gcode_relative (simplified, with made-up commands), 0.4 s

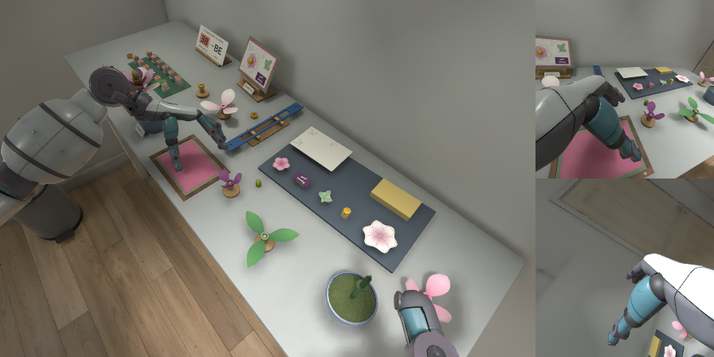R 706 39 1285, 71 71 7, 71 -71 2, 119, tips 21 -14 152, 30 130 154, 6 130 155. L 626 624 927, 10 -62 -77, -99 -16 0, 110, tips 22 7 154, 30 -124 155, 6 -124 155. Camera 557 100 1473, 28 54 -79, 89 -45 1

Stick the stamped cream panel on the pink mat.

T2 G91 G1 X85.0 Y-23.0 Z6.9 A0.4 B-1.1 C1.4 S111.7
T2 M100 (index) -0.3 2.3 -0.4
